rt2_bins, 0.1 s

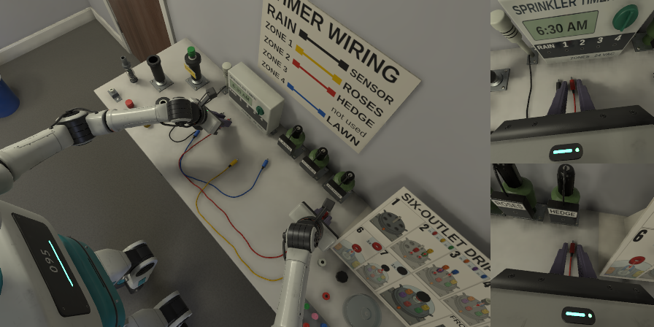R 705 -238 24, 61 2 -79, 3 -100 0, 23. L 677 228 24, 59 5 -81, 9 -100 0, 23. Base. Camera 369 -241 875, 28 31 -91, 77 -63 2

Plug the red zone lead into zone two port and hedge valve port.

0 129 128 127 128 128 128 209 128 128 126 128 128 128 209 128 128 128
